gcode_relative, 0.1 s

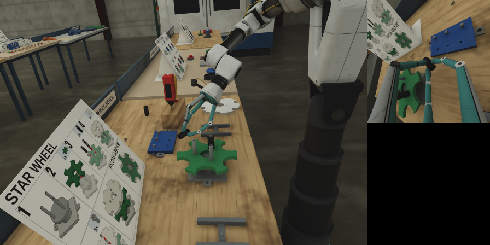R 428 -97 72, 54 57 -62, -35 -52 -78, 16, tips 0 -12 198, 14 6 199, -14 7 198. Base. Camera 265 684 515, 19 -87 -45, -98 -16 -9

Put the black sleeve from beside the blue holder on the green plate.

G91 G1 X4.4 Y11.9 Z18.2 A-4.6 B-2.9 C4.8 S1.6
M100 (index) -0.1 1.1 0.0
